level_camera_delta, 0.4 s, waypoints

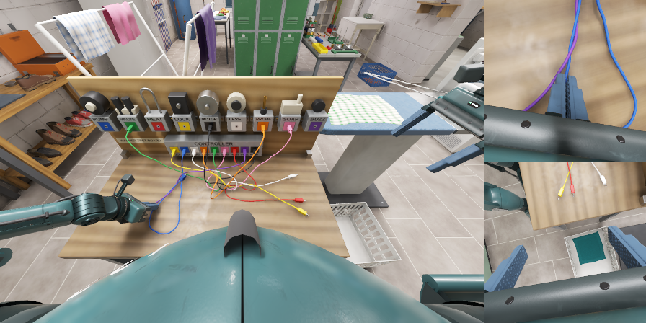R 403 261 272, -43 90 -3, -1 2 100, 110. L -326 553 267, 25 86 45, 88 0 -48, 3. Base. Head 0 49. Camera 577, 0 75 66, 100 0 0

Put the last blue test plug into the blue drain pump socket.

L461506375500513500497 B500500500
